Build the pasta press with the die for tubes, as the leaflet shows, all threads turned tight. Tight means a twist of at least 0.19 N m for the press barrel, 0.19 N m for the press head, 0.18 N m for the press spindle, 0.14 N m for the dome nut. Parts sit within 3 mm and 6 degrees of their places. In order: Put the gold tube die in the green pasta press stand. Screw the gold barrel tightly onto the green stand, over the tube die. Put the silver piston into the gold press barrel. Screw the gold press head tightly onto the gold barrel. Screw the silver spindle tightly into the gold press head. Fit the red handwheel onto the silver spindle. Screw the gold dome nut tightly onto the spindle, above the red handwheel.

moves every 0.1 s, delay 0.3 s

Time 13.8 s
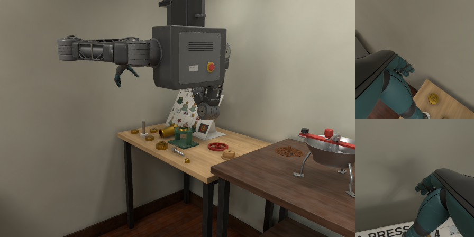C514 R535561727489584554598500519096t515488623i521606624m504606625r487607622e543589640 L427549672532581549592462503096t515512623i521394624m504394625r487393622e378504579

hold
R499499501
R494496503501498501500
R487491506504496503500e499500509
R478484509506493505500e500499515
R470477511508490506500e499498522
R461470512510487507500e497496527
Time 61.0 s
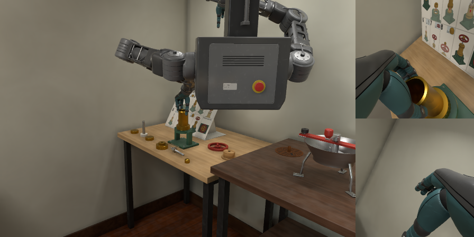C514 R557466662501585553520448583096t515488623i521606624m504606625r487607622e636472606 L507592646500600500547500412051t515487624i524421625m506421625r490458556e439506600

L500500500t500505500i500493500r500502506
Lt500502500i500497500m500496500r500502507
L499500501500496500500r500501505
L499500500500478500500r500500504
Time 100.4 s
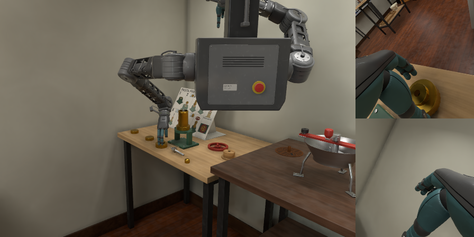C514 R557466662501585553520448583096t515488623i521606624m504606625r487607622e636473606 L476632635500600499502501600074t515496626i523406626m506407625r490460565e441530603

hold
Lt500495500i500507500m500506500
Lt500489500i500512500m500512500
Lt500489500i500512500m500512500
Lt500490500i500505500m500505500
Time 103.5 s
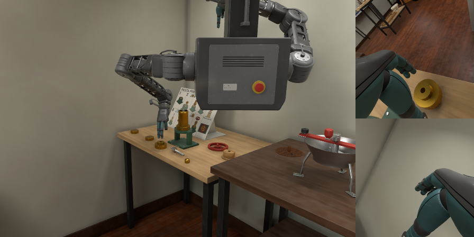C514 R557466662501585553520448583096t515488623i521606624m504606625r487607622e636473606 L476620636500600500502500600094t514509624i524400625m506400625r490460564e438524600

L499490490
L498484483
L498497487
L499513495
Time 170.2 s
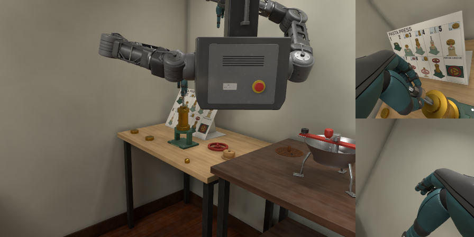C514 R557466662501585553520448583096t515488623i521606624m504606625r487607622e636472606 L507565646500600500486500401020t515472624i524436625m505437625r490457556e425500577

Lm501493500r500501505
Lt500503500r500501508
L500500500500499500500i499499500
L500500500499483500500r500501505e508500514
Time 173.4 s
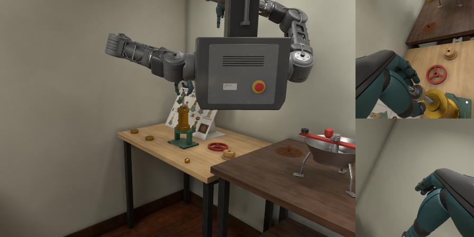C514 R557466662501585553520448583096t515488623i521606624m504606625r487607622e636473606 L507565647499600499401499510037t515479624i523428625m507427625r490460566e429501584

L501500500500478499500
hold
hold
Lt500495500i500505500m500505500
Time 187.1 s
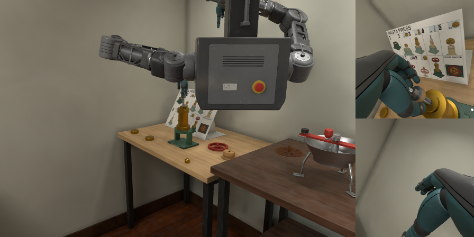C514 R557466662501585553520448583096t515488623i521606624m504606625r487607622e636473606 L508567647500600500487500401038t515480624i524427625m506427625r490460562e425503578

L501499501500448501500
L501500500500448501500e542481541
L500500501500448501500
L500499501500447501500e538491530
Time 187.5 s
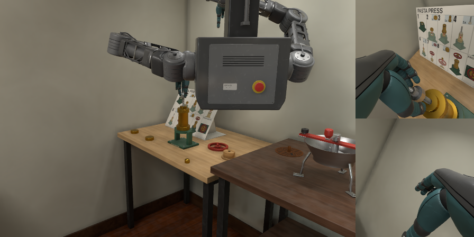C514 R557466662501585553520448583096t515488623i521606624m504606625r487607622e636473606 L508567646501600499541499409037t515480624i524427625m506427625r490460566e432499588

L500500500499448501500e536488523
L500500500500448501500e534485517
L500500501500448500500
L500500501500448500500e520499511
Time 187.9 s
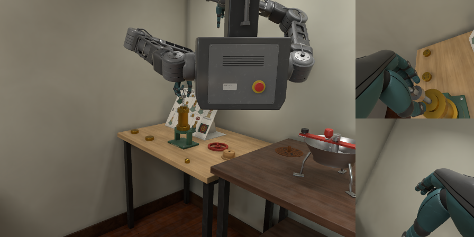C514 R557466662501585553520448583096t515488623i521606624m504606625r487607622e636473606 L508567647500600499593499464037t515480624i524427625m506427625r490460566e449494604

L499500500500448500500e516496507
L500499500500449500500
L500500500500449500500e499506502
L499501500499448500500
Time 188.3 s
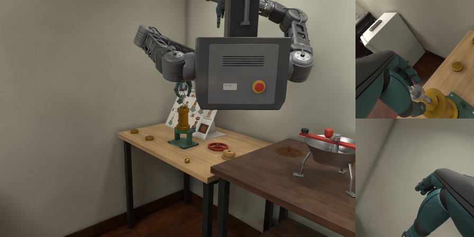C514 R557466662501585553520448583096t515488623i521606624m504606625r487607622e636473606 L508567647500600499592500540037t515480624i524427625m506427625r490460566e461491610

L499500500500448500500
L499500500500449500500
L499500500500449500500
L499500500500448500500
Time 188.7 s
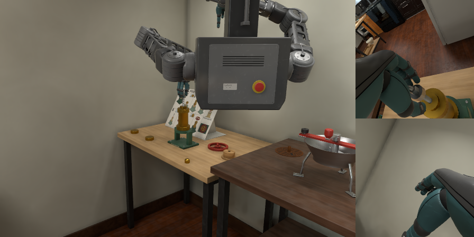C514 R557466662501585553520448583096t515488623i521606624m504606625r487607622e636473606 L508567647500600499537501593037t515480624i524427625m506427625r490460566e461492611

L499500499500448500500
L499500499500449500500e463511473
L500500500500449499500
L500500499500448499500
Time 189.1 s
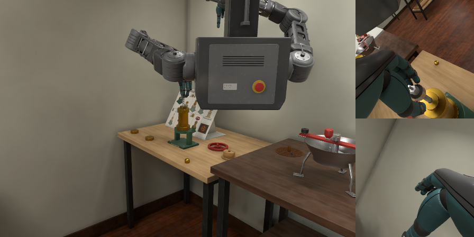C514 R557466662501585553520448583096t515488623i521606624m504606625r487607622e636473606 L507567647500600500461500592037t515480624i524427625m506427625r490460566e451495606

L500500499500448500500e466512462
L500500499500449500500
L500500500500449500500
L500499500500453500500
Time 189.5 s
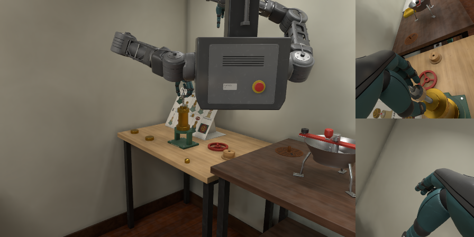C514 R557466662501585553520448583096t515488623i521606624m504606625r487607622e636473606 L507567647500600500408500538037t515480624i524427625m506427625r490460566e436499593

L501500499500459499500
L501500499500465499500
L501500500500478499500
hold
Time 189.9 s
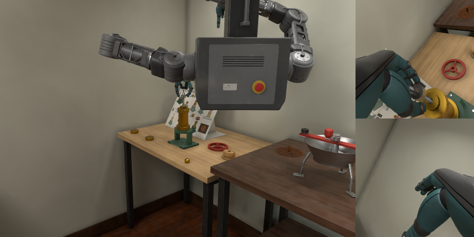C514 R557466662501585553520448583096t515488623i521606624m504606625r487607622e636473606 L507567647499600499405499468037t515480624i524427625m506427625r490460566e425501578

hold
Lt500494500i500506500m500505500
Lt500488500i500512500m500511500
Lt500488500i500512500m500511500
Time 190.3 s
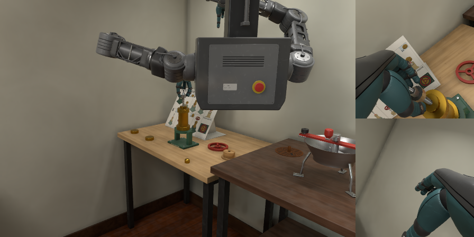C514 R557466662501585553520448583096t515488623i521606624m504606625r487607622e636473606 L508567647501600500417500444037t515480624i524427625m506427625r490460566e424500573

Lt500495499i499502499m500502499
Lt502483494i498505497m500504497r500499498
Lt504467486i497513494m500511493r500500497
L500500501500503500500t505460481i497518493m500516492
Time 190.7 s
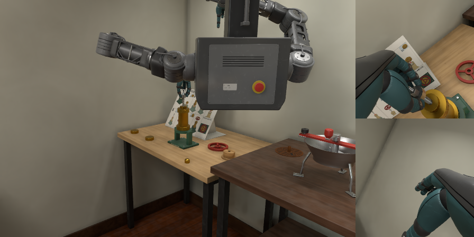C514 R557466662501585553520448583096t515488623i521606624m504606625r487607622e636473606 L508567647500600499417500444022t515473625i525436626m506436626r490460566e424500573

L501499501500516500500t505463482r500500497e500511507
L501499501501530500500t504461481i497521492m499518492r500500497e501521514
L501499501501539500500
L501500501500546500500r500500497
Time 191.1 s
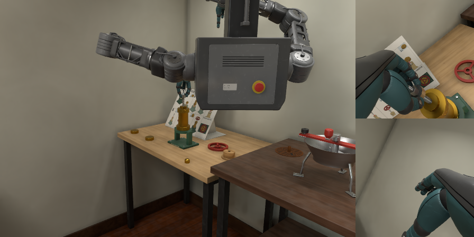C514 R557466662501585553520448583096t515488623i521606624m504606625r487607622e636473606 L507567646500600499414500448020t515470624i523436625m506436624r490460563e424500573

L501500501500552500500m500517492
L501500501500554500500
L501500501500555500500r500499498
L501500501500556500500
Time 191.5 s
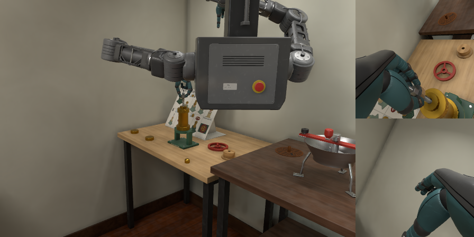C514 R557466662501585553520448583096t515488623i521606624m504606625r487607622e636472606 L507567646500600500400500506019t516470624i522435625m505436624r490460560e426505582

L501500501500556500500
L501500500500556500500r500499499e536496532
L501500500500556500500
L501500500500556501500
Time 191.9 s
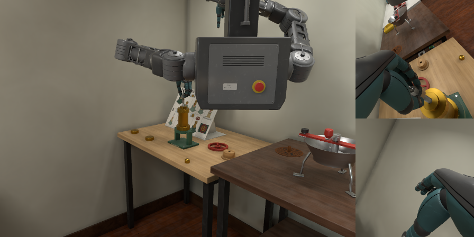C514 R557466662501585553520448583096t515488623i521606624m504606625r487607622e636472606 L507567647500600500436500577019t516470624i523435625m506436624r490459557e438506598

L501500500500556501500t503462481r499499499e530484516
L501499500500556501500e529472510
L501500500500555500500
L500499500500555500500
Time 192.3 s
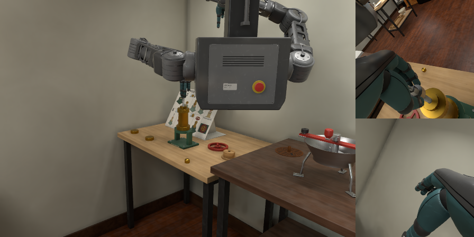C514 R557466662501585553520448583096t515488623i521606624m504606625r487607622e636473606 L508568647501600500513500599019t516470624i523435625m506436624r490458557e452505609

L500499500500556500500
L501499500501556501500
L500499500501555500500e490489490
L500499500500554500500
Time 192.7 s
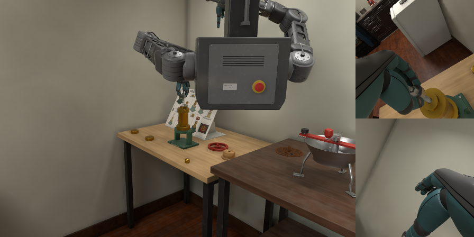C514 R557466662501585553520448583096t515488623i521606624m504606625r487607622e636473606 L508568647501600499581500558019t515470624i523436625m506436624r489457556e459497612

L500499501500554500500
L500499501500554500500
L500499501500555500500e465499471
L500499501500555500500
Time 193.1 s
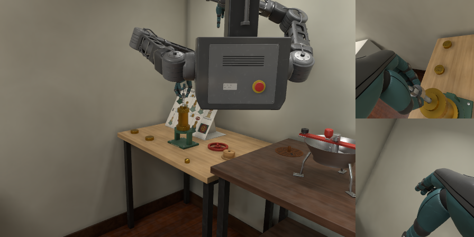C514 R557466662501585553520448583096t515488623i521606624m504606625r487607622e636472606 L508568646500600499598500480019t515470624i523435625m506436624r489457556e455493608

L501499501500550499500t499462481i499521492m499517492
L502499501501530499500
L502499502501511499500t494462481m500515493
L502499502
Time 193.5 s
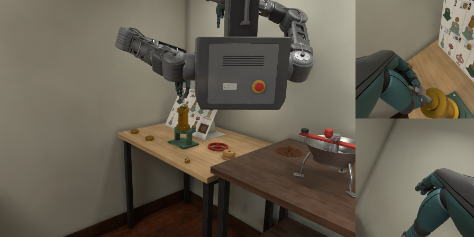C514 R557466662501585553520448583096t515488623i521606624m504606625r487607622e636472606 L507568646499600499553499415019t521470624i522435625m506437624r489457556e441494596

Lt492463482i496519493
Lt494473489i497513496m501511496
Lt498492498i499504499m500503499
Lt501501500i500499500m500499500
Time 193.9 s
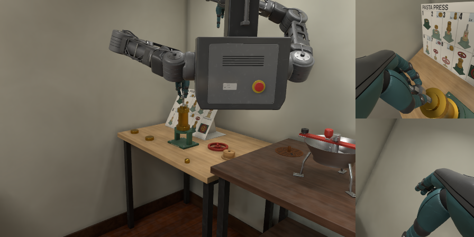C514 R557466662501585553520448583096t515488623i521606624m504606625r487607622e636472606 L507568646499600500537500407017t522469623i526436625m504438624r489457556e434496590

Lt501503500i500497500m500497500
Lt500506500i500494500m500495500
Lt496510500i499492500m501491500r500502505
Lt494508500i499495500m502490500r500501505
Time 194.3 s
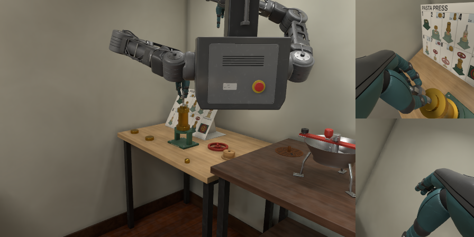C514 R557466662501585553520448583096t515488623i521606624m504606625r487607622e636472606 L508568646500600500537500407020t522471624i526435625m504436624r489457556e434496590

Lt495504500i499497500m502496500r501501505
L499498500t497501501m501500501r501501505
L499489500t498500501m501502501r501501505
L500479500i499500500r500501504
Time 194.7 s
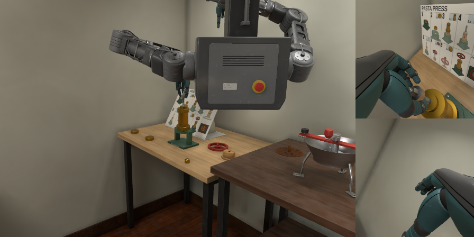C514 R557466662501585553520448583096t515488623i521606624m504606625r487607622e636472606 L508568647500600500537500407037t518479624i525428625m505426624r489459560e434496590

L501474500e501488494
L504478501500499500500t499507500i500493501m500493500
L513496502500496501500t500519500i500481501m500481500
L524514503499493500500t500525500i500475500m500475500
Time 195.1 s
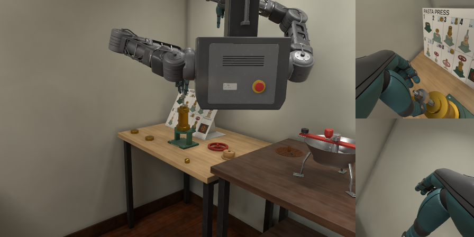C514 R557466662501585553520448583096t515488623i521606624m504606625r487607622e636472606 L508562646500600500537500407037t515480625i524427625m506427625r490460565e434495589

L533527505499492500500
L536533505500491500500t500510499
L538536504501490500500
L538537502500489500500
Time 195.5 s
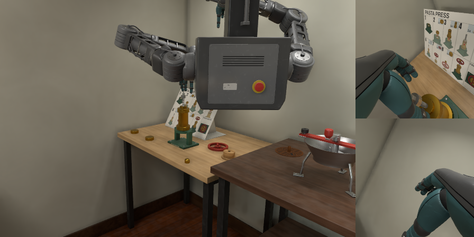C514 R557466662501585553520448583096t515488623i521606624m504606625r487607622e636472606 L515562648500600499544499410078t515500625i524406626m506407626r490460566e440491594

L537537499500489500500e549515532
L535537494500489500500e547516526
L533538488500489500500
L532538484500490500500
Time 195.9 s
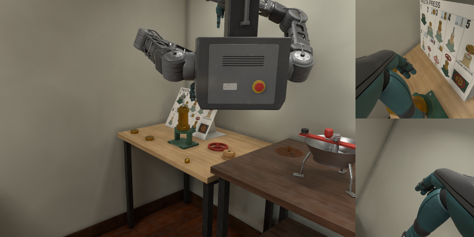C514 R557466662501585553520448583096t515488623i521606624m504606625r487607622e636472606 L531578649500600499557499418089t515505624i524401625m506402625r490460566e460494611

L530537479500490499500
L528537475500489499500
L527536472500489500500
L526536472500490500500
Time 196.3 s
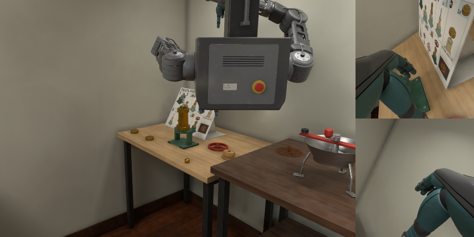C514 R557466662501585553520448583096t515488623i521606624m504606625r487607622e636473606 L546594643500600499570499428089t515505624i524401625m506402625r490460566e480503621

L524535474500491500500
L519534479500493500500
L511529488500496500500
L503522496
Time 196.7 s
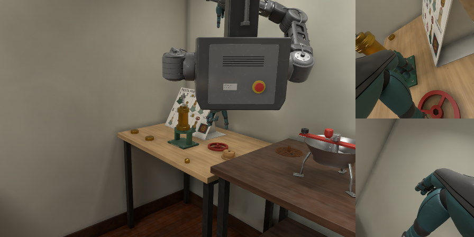C514 R557466662501585553520448583096t515488623i521606624m504606625r487607622e636473606 L557610632500600499580499440089t515505624i524401625m506402625r490460566e497517625

L499512500
hold
hold
L500501500t500499500i500502500m500501500
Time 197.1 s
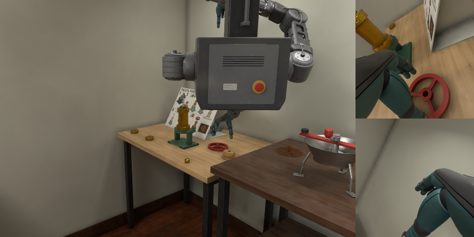C514 R557466662501585553520448583096t515488623i521606624m504606625r487607622e636473606 L561621627500600499583500445089t515505624i524401625m506402625r490460566e506527624

L500512499t500495501i500503501m500502500e497518498
L500524498t500480502i500510502m500509500r500500498e496527497
L499527498t500493501i500503501m500503500r500499500e501525496
L500524499500501499500t501479500i499511500m500510499r500500498e499522496
L500520500t500504499i500497499m500501500r500500501e497522495
